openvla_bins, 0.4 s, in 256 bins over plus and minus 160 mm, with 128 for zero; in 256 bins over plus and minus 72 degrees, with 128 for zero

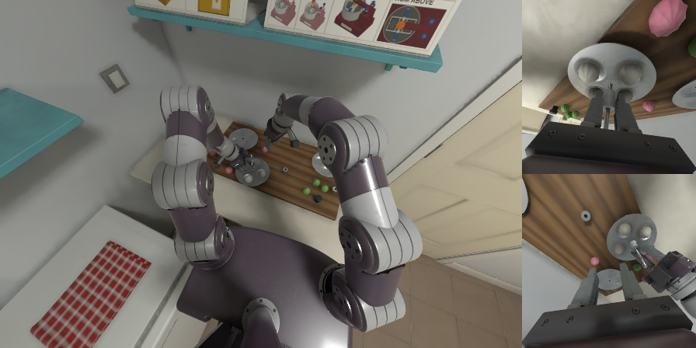R 46 -130 725, -19 34 92, -74 57 -36, 40. L -54 -38 822, 50 37 78, -21 -82 53, 23. Base. Head 18 57. Camera 767, 0 -54 -84

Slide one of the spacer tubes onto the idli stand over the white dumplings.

128 128 128 128 128 128 108 127 134 137 128 128 128 42 128 128 128 128 128
